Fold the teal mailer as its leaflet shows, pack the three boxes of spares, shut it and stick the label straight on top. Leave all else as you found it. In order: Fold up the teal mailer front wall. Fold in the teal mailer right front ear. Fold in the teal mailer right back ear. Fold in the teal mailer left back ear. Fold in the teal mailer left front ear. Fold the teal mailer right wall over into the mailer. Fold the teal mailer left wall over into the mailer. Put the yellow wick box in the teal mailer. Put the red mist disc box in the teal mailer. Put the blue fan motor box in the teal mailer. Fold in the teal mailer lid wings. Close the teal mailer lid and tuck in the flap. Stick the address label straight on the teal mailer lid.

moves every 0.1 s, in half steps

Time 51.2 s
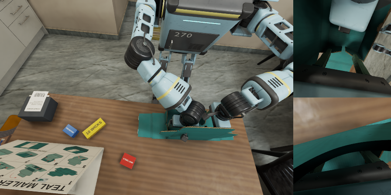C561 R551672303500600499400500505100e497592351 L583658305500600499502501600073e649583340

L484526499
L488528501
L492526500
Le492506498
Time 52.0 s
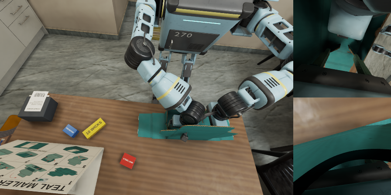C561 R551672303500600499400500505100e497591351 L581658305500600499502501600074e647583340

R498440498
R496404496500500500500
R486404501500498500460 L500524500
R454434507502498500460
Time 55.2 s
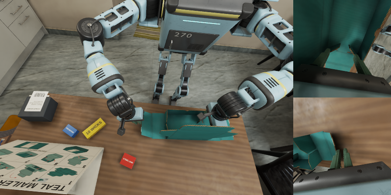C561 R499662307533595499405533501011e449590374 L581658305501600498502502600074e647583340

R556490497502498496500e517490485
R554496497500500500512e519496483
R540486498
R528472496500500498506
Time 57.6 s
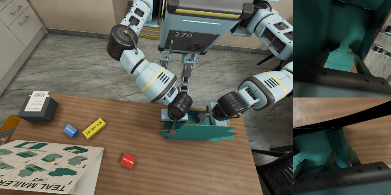C561 R537663306501600500400501501039e482583354 L581658305500600499502501600075e647583340

hold
hold
R494514494489498509497
R489524491475498516500
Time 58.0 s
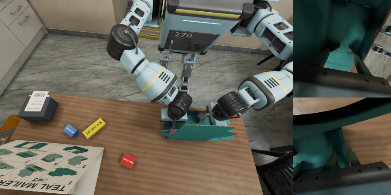C561 R536665306497600493400497501036e482583354 L581658305500600499502501600075e647583340

R489526491469498518497e508478500
R489524491467498516489
R493514484467496512500
R487512479469496510490
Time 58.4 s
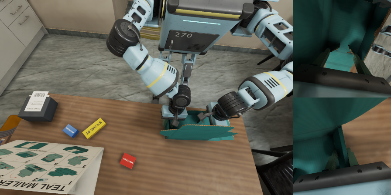C561 R535667304489595469401489501029e483578354 L581658305500600499502501600074e647583340

R486510475468498506490
R490510475470498506490
R493510480480498505490
R495510488492500504490 L502526500504502500500
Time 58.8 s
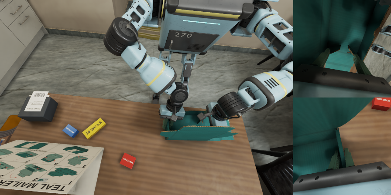C561 R533667301489588453401488500015e481578355 L581658305500600499502501600074e647583340

R500508492498502504492
R502508494500502504493 L502524500
R502508494500502504493
R502508494500502504493
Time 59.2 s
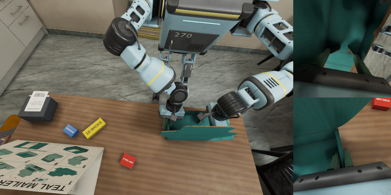C561 R533667301490588453401489500013e481578355 L581658305500600499502501600075e647583340

hold
hold
R499508490492502502507
R499508486486502497500
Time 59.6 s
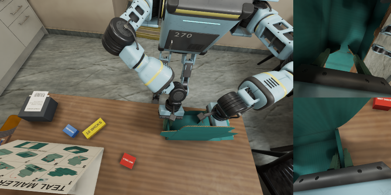C561 R534667301493587451400492500013e480578355 L581658305500600499502501600075e647583340

R497510484482502493500
R497510486483500491500
R495516488
R496522492498502500507
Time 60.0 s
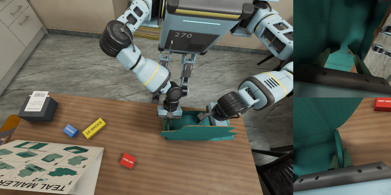C561 R534668299498582443400497500011e476581356 L581658305500600499502501600074e647583340

R496524494
R494528496500502502500
R494532496
R494538496
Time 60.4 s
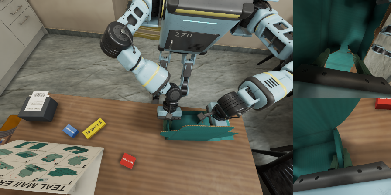C561 R534670299498583444400498500010e476582356 L581658305500600499502501600074e647583340

hold
hold
R494534494
R494532494 L502524500
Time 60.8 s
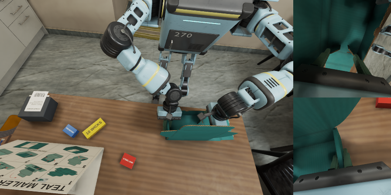C561 R534670299498583445400498500010e477582356 L581658305500600499502501600074e647583340

R494522494
R494512494e506504498
R494510494
hold
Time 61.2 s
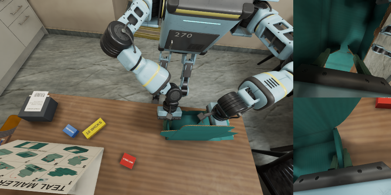C561 R534670299498583444400498500010e477581356 L581658305500600499502501600074e647583340

hold
L512492501504494500460
L520462505504484500460
L530460504500474500460
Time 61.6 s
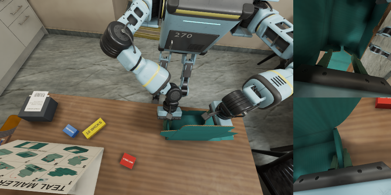C561 R534670299498583444400498500010e477581356 L584653306500600500494500600052e649581341

L536478506500468500460
L541494508502464500467e539488512
L540496506500462500500e539484514
L539496508500464500500e537486514
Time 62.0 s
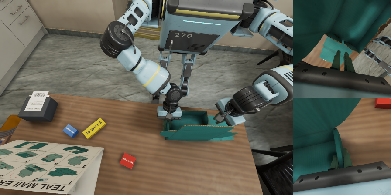C561 R534670299498583444400498501010e477581356 L593651308500600500467500594012e657578343

L541496508500464500500
L540500506500464500500
L538502504500464500500
L538506500500462500500
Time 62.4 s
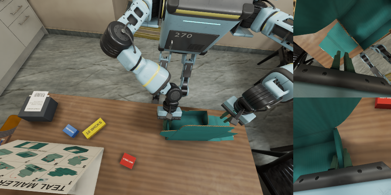C561 R534670299498583444400498501010e477581356 L601650309500600500443500582012e665577346

L538512498502462500500
L538518496502464500500
L536520494500464500500
L536522492500464500500e521502511
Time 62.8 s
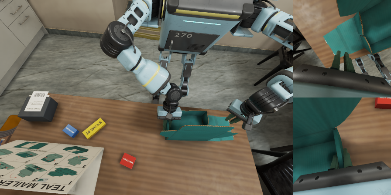C561 R534670299498583444400498501010e477581356 L609654308500600500422500563012e671578349

L536522492500464500500
L536522492500464500500
L536524492500462500500
L536524492500464500500
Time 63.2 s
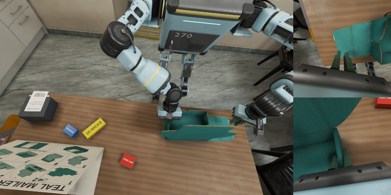C561 R534670299498583444400498501010e477581356 L617659307500600500408500539012e675580351

L535522490500464500500
L535522490500464500500
L536528492500464500500e512508507
L532546492500466500500e506512504
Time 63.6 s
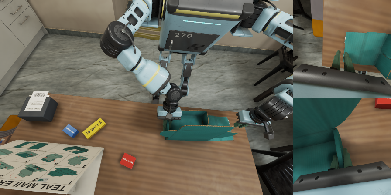C561 R534670299498583444400498501010e477581356 L625664305500600500401500512012e679582353

L526560492500472500500e502524500
L516562495500484500500
L506550498
L498526498
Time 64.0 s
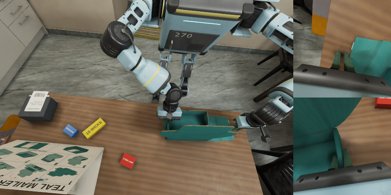C561 R534670299498583444400498501010e477581356 L628674305500600500400500502012e679587353

hold
L498514500
hold
L496514500
L486510499
L476508497500502500500
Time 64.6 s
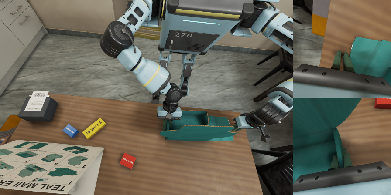C561 R534670299497583444400498501010e477581356 L628674304500600500400500502010e679587353

L474508498
L482506499500502502500
L488494499501502512500
L488482499501502524500
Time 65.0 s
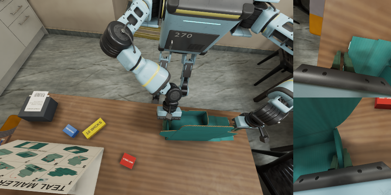C561 R533670299498583444400498501010e477581356 L625674304495600500400495503011e678588352

L486472499500500532500
L484472501500500534500
L480470501500502532500
L474472502502502530500
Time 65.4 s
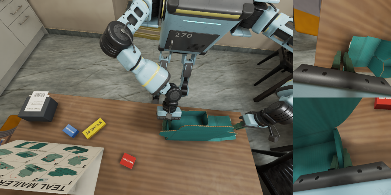C561 R533670299498583444400498501010e477581356 L623667304473596500404473502011e686589358

L462474502501502522500e506498506
L454478503501502512507
L444488503500502504500
L446500501500502498506
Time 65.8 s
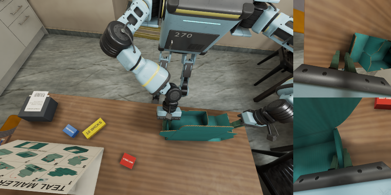C561 R533670299498583444400498501010e477581356 L615664305467594501406467503023e685589358

L458486501500502500500
L472470500500502502507
L476464499
L472464502500500498507
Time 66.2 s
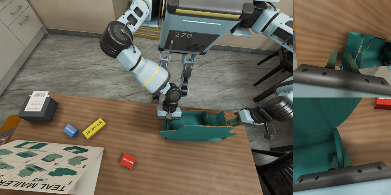C561 R533670299498583444400498501010e477581356 L609657305467594501406467503036e682587355

L464468502499500490500e471472480
L458472501501500484507e456466473
L450478501501500482500e442466467
L448484501499500482505e440472470
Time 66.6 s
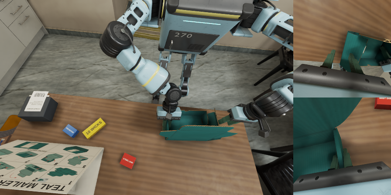C561 R533670299498583444400498500010e477581356 L599651305478597500403478503048e674580350

L450496501499502480500
L452504501501502480500
L454510501501500482500
L458518501501500482500
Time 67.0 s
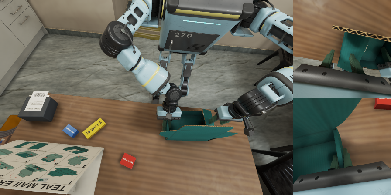C561 R533670299498583444400498500010e477581356 L589652305491600500400491503048e660577344

L464522500501500482500
L470526500499502486500
L482532501500502492500
L492536500502500496496
